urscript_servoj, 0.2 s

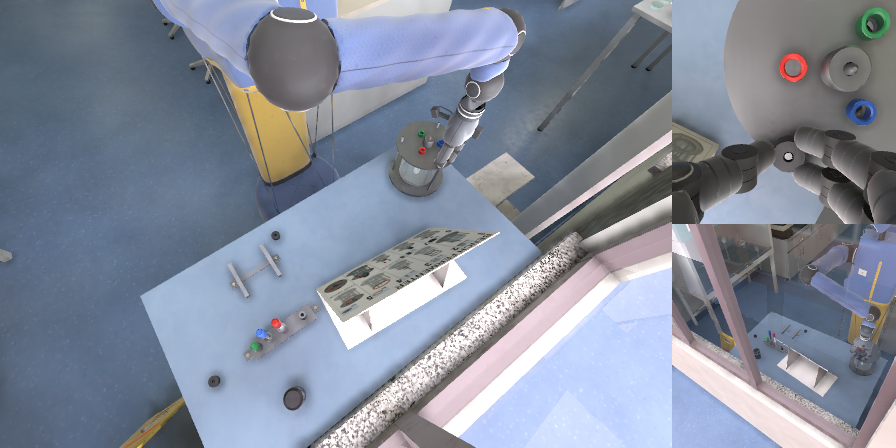R joints 103 2 -104 95 -75 11 73, 677 201 192, 0 0 -100, -35 94 0, 14, tips 0 -18 176, 15 18 178, -15 18 177. Torso joints 789. Base. Camera 962 -373 922, -35 24 -90, 55 83 0
servoj([1.7948, 0.0282, -1.8118, 1.6650, -1.3152, 0.1974, 1.2772])
rq_move(232)
set_thumb([0.000, -0.018, 0.176])
set_index([0.015, 0.018, 0.178])
set_middle([-0.015, 0.018, 0.177])
set_torso([0.789])
set_base([0.000, 0.000, 0.0000])

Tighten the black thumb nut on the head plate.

servoj([1.7588, 0.0343, -1.7598, 1.6568, -1.3703, 0.1673, 1.6911])
rq_move(254)
set_thumb([0.000, -0.002, 0.168])
set_index([0.015, 0.005, 0.173])
set_middle([-0.015, 0.007, 0.173])
